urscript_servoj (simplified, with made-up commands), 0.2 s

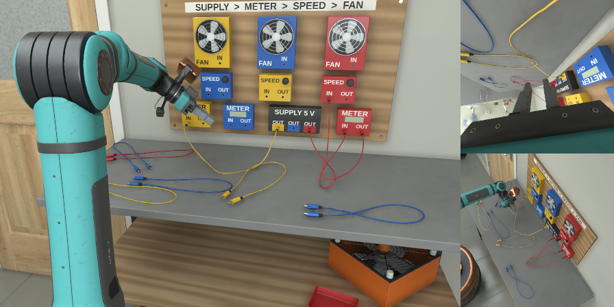R joints -34 5 100 -51 76 98, 704 224 164, 49 -58 -65, 77 64 1, 24. Camera -182 -471 499, 76 53 -37, 57 -82 -2
servoj([-0.5858, 0.0861, 1.7421, -0.8926, 1.3181, 1.7095])
rq_move(200)

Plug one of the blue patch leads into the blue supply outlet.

servoj([-0.6841, 0.1663, 1.6849, -0.8296, 1.5471, 1.9247])
